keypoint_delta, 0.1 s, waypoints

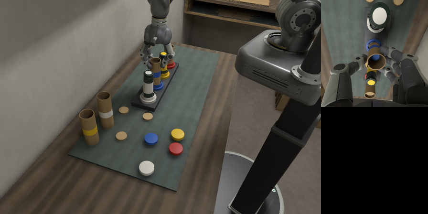R 10 555 912, -2 100 -1, -96 -1 27, 43, tips 0 -30 175, 30 21 176, 0 36 179, -30 20 175. Base. Camera 720, 3 67 74, 100 -5 0

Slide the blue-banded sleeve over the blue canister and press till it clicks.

R508513498482500505509499497t500514496i500498499m500476493r500499500 B501500500
